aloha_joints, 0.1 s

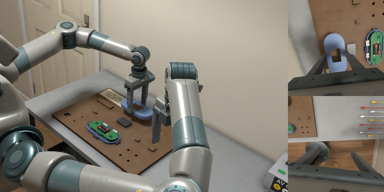R joints 123 66 -91 119 -63 108 -123, 443 -367 278, 0 0 -100, 0 -100 0, 128. L joints 99 25 -100 85 -82 84 -20, 674 118 72, 0 0 -100, -98 -19 0, 79. Torso joints 593. Base. Camera -91 -901 945, 52 66 -54, 81 -58 6
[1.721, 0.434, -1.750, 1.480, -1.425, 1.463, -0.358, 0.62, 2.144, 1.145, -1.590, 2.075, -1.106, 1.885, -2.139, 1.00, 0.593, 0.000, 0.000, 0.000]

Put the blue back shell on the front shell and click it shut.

[1.759, 0.487, -1.762, 1.706, -1.417, 1.444, -0.192, 0.54, 2.144, 1.146, -1.590, 2.076, -1.107, 1.885, -2.139, 1.00, 0.594, 0.000, 0.000, 0.000]
